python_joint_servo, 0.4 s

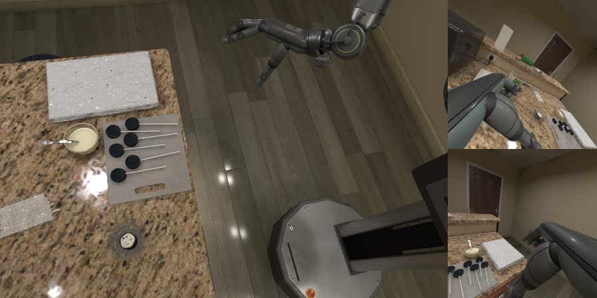R joints -24 128 143 16 -68 159, 526 -522 1227, 59 0 -81, 53 -75 39, 114, tips 18 -13 147, 25 124 148, 5 125 149, -15 125 145, -33 123 122. L joints 26 24 115 51 -64 65, 684 159 1166, 20 -91 -36, -98 -21 -2, 114, tips 18 13 147, 25 -124 148, 5 -124 149, -15 -125 145, -33 -123 122. Torso joints 820. Camera 760 -50 1855, -19 -35 -92, -97 21 11
right.servo_j([-0.415, 2.231, 2.490, 0.282, -1.184, 2.784])
right.gripper.move(0.114)
right.move_thumb(0.018, -0.013, 0.147)
right.move_index(0.025, 0.124, 0.148)
right.move_middle(0.005, 0.125, 0.149)
right.move_ring(-0.015, 0.125, 0.145)
right.move_little(-0.033, 0.123, 0.122)
left.servo_j([0.458, 0.421, 2.011, 0.897, -1.118, 1.133])
left.gripper.move(0.114)
left.move_thumb(0.018, 0.013, 0.147)
left.move_index(0.025, -0.124, 0.148)
left.move_middle(0.005, -0.124, 0.149)
left.move_ring(-0.015, -0.125, 0.145)
left.move_little(-0.033, -0.123, 0.122)
torso.move(0.820)

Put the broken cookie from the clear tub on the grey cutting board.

right.servo_j([-0.311, 2.043, 2.470, 0.287, -1.168, 2.605])
left.servo_j([0.459, 0.421, 2.011, 0.897, -1.117, 1.133])
